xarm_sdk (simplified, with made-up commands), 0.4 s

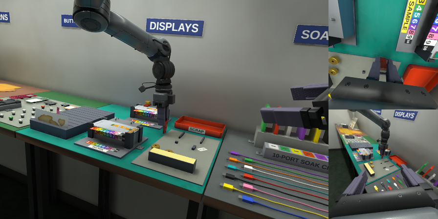R 173 -89 250, 69 68 -26, 72 -58 38, 94. L 510 242 54, 1 -9 -100, 99 -10 2, 21. Base. Camera -270 28 316, 93 26 -25, 29 -95 10
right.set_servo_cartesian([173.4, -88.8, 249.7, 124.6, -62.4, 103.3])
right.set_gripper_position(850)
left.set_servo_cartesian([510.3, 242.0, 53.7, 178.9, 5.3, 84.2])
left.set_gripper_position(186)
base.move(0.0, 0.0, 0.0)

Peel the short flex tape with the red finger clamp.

right.set_servo_cartesian([173.1, -88.8, 249.7, 124.6, -62.4, 103.3])
left.set_servo_cartesian([509.5, 243.5, 46.5, 178.6, 4.9, 84.2])
left.set_gripper_position(1)
